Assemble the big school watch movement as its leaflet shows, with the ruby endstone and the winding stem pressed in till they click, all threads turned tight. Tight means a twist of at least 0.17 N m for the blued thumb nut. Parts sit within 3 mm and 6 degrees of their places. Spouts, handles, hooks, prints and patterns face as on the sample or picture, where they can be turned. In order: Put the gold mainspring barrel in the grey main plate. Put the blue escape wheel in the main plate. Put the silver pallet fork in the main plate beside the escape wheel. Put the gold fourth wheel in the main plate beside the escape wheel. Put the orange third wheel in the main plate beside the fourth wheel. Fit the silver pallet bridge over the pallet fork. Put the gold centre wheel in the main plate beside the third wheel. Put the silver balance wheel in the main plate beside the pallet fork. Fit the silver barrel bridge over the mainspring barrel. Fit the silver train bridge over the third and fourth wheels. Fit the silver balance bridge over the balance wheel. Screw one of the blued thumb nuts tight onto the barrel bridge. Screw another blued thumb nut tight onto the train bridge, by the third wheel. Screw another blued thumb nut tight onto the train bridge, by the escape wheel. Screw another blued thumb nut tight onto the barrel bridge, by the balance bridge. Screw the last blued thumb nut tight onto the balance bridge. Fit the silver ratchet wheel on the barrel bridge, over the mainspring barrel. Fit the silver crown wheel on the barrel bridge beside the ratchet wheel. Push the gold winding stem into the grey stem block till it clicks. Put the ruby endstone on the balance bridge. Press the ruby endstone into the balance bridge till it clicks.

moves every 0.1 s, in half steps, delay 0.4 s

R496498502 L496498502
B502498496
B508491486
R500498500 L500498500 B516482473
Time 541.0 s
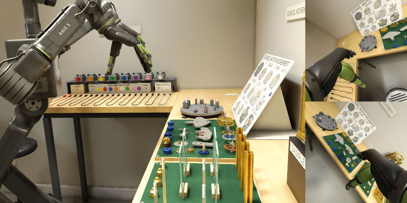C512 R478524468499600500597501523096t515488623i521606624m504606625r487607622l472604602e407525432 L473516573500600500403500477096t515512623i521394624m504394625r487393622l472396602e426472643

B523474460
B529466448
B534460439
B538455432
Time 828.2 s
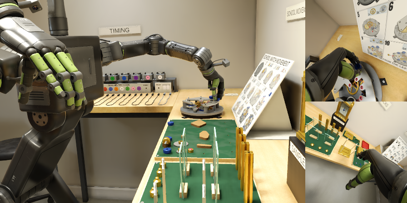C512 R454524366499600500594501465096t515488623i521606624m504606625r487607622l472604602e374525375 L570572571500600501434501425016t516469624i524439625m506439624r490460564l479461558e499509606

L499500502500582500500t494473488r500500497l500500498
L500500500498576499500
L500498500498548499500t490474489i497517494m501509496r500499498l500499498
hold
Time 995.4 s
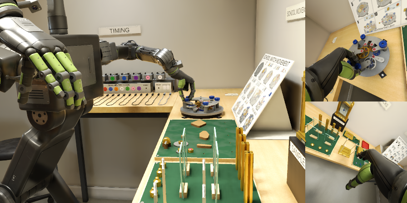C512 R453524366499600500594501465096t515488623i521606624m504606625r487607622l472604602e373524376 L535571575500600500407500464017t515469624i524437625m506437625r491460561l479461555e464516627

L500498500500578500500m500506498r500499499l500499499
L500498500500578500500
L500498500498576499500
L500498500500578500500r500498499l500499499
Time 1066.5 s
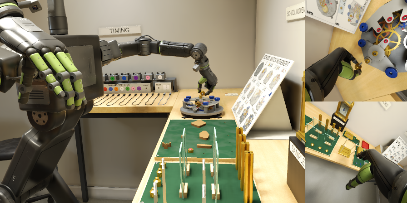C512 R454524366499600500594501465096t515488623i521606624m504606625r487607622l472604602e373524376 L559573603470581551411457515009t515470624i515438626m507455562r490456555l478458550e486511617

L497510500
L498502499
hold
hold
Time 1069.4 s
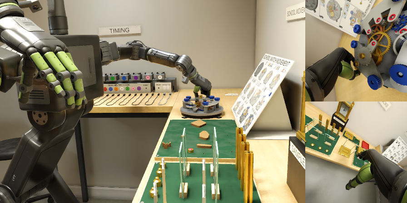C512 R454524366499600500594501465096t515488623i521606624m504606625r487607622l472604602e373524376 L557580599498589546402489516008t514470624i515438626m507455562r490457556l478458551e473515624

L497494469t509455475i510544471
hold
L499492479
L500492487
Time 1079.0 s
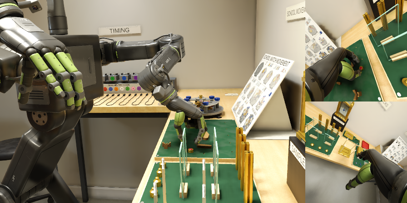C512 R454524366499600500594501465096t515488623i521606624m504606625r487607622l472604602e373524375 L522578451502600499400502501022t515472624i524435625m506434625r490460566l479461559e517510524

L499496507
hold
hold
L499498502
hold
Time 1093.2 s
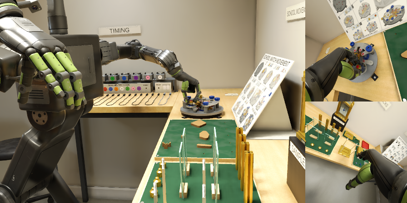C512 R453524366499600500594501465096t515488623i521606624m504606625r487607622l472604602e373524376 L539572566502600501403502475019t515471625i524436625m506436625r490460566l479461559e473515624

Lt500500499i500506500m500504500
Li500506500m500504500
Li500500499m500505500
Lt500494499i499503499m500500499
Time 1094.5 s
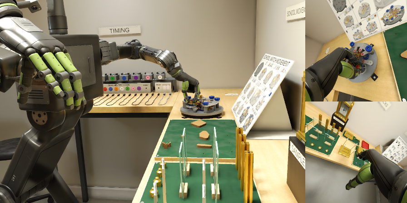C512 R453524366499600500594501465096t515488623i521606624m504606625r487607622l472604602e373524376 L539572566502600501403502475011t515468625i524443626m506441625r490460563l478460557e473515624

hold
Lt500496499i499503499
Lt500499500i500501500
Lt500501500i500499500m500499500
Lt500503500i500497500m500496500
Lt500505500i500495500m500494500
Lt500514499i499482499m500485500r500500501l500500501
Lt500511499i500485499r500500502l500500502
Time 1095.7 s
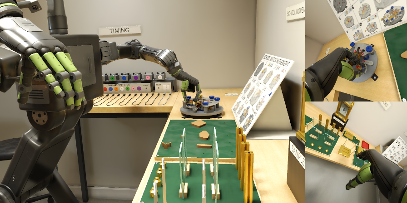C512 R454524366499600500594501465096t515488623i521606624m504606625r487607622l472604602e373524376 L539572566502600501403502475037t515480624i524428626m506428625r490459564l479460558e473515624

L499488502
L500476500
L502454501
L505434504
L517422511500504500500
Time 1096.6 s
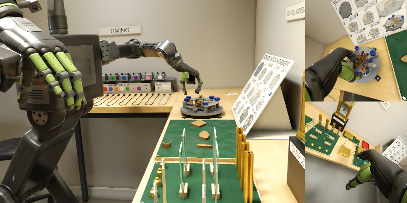C512 R453524366499600500594501465096t515488623i521606624m504606625r487607622l472604602e373524376 L541558567502600501403503476040t515481624i524426625m506426625r490459566l479461559e472514624

L512472510500504500500
L506486505
hold
hold
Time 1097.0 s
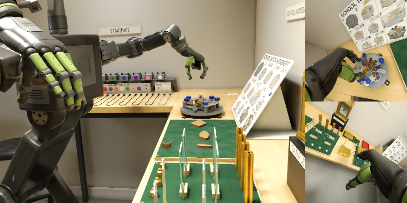C512 R454524366499600500594501465096t515488623i521606624m504606625r487607622l472604602e373524376 L547545571500600501402501481040t515481624i524426625m506426625r490459566l479461559e473513624

hold
hold
L499500502
hold
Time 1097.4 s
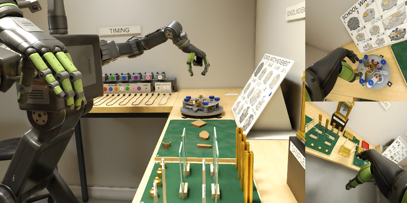C512 R454524366499600500594501465096t515488623i521606624m504606625r487607622l472604602e373524376 L548542572500600501401501483040t515481624i524426625m506426625r490459566l479461559e474512624

L499500502
hold
hold
hold
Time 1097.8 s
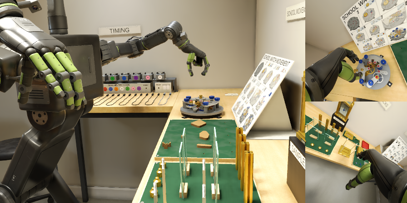C512 R454524366499600500594501465096t515488623i521606624m504606625r487607622l472604602e373524376 L548542572500600501402501483040t515481624i524426625m506426625r490459566l479461559e474512624

hold
hold
hold
hold
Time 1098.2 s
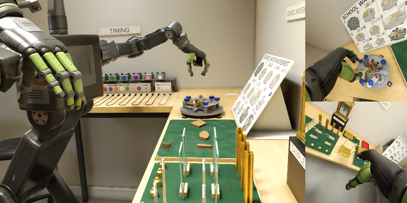C512 R454524366499600500594501465096t515488623i521606624m504606625r487607622l472604602e373524376 L548542572500600501402501483040t515481624i524426625m506426625r490459566l479461559e473512624

done
